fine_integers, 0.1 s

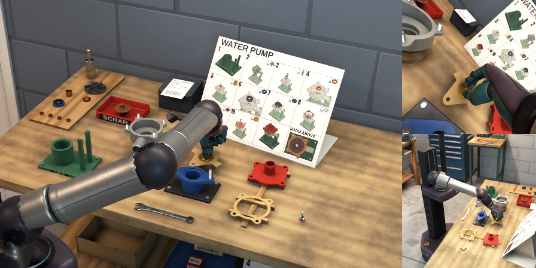R 677 -62 48, 0 0 -100, 87 49 0, 7, tips 15 35 124, 24 56 125, 6 57 125, -10 40 64, -21 39 58. Base. Camera -594 -1039 1187, 65 51 -56, 63 -78 2
67734,-6153,4812,15811,27107,57,659,1529,3529,12385,2442,5634,12545,647,5743,12546,-989,4015,6357,-2101,3926,5759,0,0,0

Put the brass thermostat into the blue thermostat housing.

67692,-6164,5181,15809,27107,59,0,1601,4603,12019,2263,4997,12371,546,5089,12248,-989,4015,6062,-2034,3923,5598,-16,-9,-1
